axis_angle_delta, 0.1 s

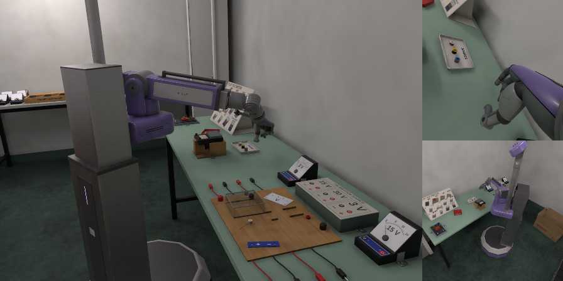R 434 -370 114, 1 1 -100, 99 15 1, 29, tips 16 14 107, 16 81 108, 6 36 87, -9 32 78, -19 32 70. Base. Camera -777 -1274 606, 67 68 -31, 71 -71 -4

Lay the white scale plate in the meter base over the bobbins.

position: -5.2 -4.7 0.0; rotation: -0.13 0.29 -0.95 1.6; gripper: 2.9; thumb: 0.0 0.0 0.0; index: 0.0 0.0 0.1; middle: 0.0 0.0 0.0; ring: 0.0 0.0 0.0; little: 0.0 0.0 0.0
base: 0.0 0.0 0.0
